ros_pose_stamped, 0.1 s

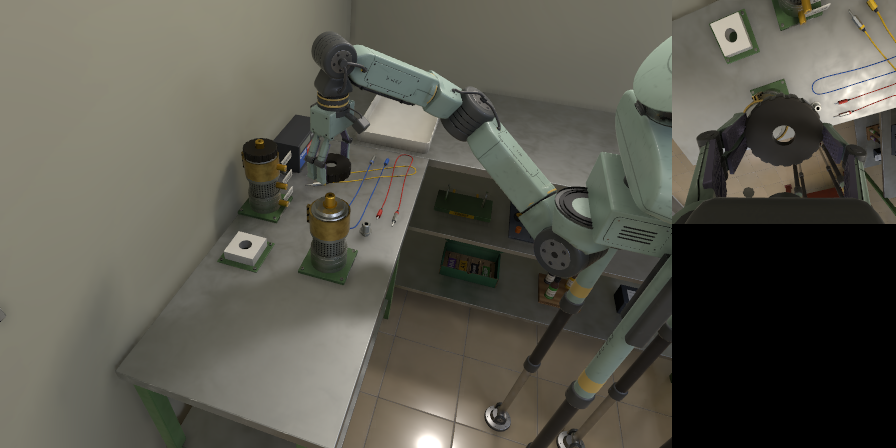R 758 27 264, 0 0 -100, -31 -95 0, 89. Base. Camera 491 809 822, 23 -71 -66, -94 -33 3
pose: {position: {x: 0.7580, y: 0.0268, z: 0.2644}, orientation: {x: -0.988, y: 0.157, z: -0.002, w: 0.000}}
gripper: {position: 0.0886}
base: {forward: 0.0000, left: 0.0000, turn_left: 0.000}

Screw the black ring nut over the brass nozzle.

pose: {position: {x: 0.7506, y: 0.0479, z: 0.2574}, orientation: {x: -1.000, y: -0.030, z: -0.002, w: 0.000}}
gripper: {position: 0.0789}
base: {forward: 0.0002, left: 0.0000, turn_left: 0.000}
